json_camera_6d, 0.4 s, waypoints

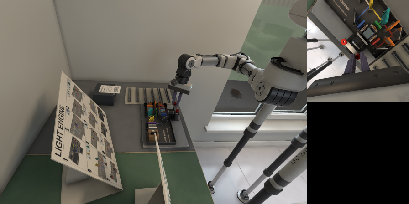R 119 4 856, -18 88 43, -91 -32 27, 14. Base. Camera 1389, 10 -79 -60
{"arm": {"position": [0.119, 0.004, 0.856], "rotation": [-0.377, 0.340, -0.861, -0.908, -0.319, 0.272], "gripper": 0.014}, "base": [0.000, 0.000, 0.000]}

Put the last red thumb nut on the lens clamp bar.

{"arm": {"position": [0.118, 0.006, 0.857], "rotation": [-0.380, 0.341, -0.860, -0.907, -0.321, 0.273], "gripper": 0.025}, "base": [0.000, 0.000, 0.000]}
